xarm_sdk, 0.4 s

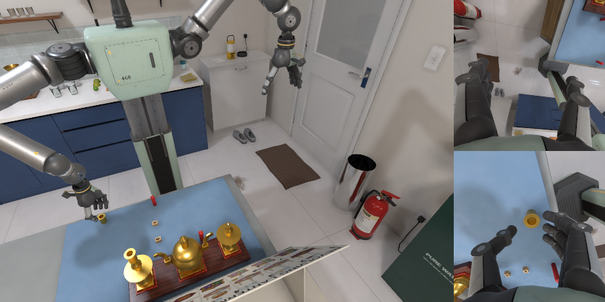R 328 -339 86, 0 0 -100, -92 39 0, 44, tips 0 -31 145, 23 31 147, 0 31 147, -23 31 147. L 455 471 517, 0 0 -100, 0 -100 0, 126, tips 0 76 145, 23 -74 147, 0 -74 147, -23 -74 147. Base. Camera 1143 -103 906, -70 34 -63, 45 89 -3
right.set_servo_cartesian([328.4, -338.7, 86.4, 179.9, -0.1, -112.7])
right.set_gripper_position(300)
right.move_thumb(0.0, -31.2, 144.7)
right.move_index(23.0, 31.0, 146.8)
right.move_middle(0.0, 31.0, 146.8)
right.move_ring(-23.0, 31.1, 146.8)
left.set_servo_cartesian([455.1, 470.9, 517.4, 180.0, 0.1, 0.0])
left.set_gripper_position(850)
left.move_thumb(0.0, 75.7, 144.9)
left.move_index(23.0, -74.1, 146.5)
left.move_middle(0.0, -74.1, 146.5)
left.move_ring(-23.0, -74.1, 146.5)
base.move(0.0, 0.0, 0.0)

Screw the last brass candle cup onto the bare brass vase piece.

right.set_servo_cartesian([325.6, -337.5, 84.2, 179.9, -0.1, -110.5])
right.set_gripper_position(319)
right.move_thumb(0.0, -33.3, 145.1)
right.move_index(23.0, 31.9, 147.0)
right.move_middle(0.0, 31.8, 147.2)
right.move_ring(-23.0, 31.4, 147.1)
left.set_servo_cartesian([455.4, 470.9, 517.2, 180.0, 0.1, 0.0])
base.move(-0.1, -0.1, 0.0)
